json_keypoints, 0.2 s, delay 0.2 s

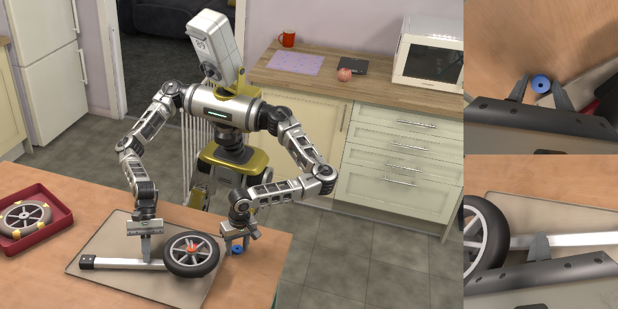R 643 25 46, 55 35 -76, 54 -84 0, 0. L 452 248 15, 0 0 -100, 75 -66 0, 48. Base. Camera 1440 645 1118, -76 -33 -56, -42 91 4
{"right": {"points": [577.0, -16.7, 137.3, 637.5, 33.2, 46.0, 648.3, 16.4, 46.1]}, "left": {"points": [452.2, 247.6, 134.7, 477.7, 225.4, 14.7, 427.0, 270.0, 14.7]}, "base": [0.0, 0.0, 0.000]}

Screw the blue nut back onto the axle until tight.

{"right": {"points": [577.8, -16.0, 129.0, 636.4, 33.1, 36.0, 647.2, 16.2, 36.0]}, "left": {"points": [452.2, 247.3, 133.7, 459.9, 240.8, 13.7, 444.8, 254.0, 13.7]}}
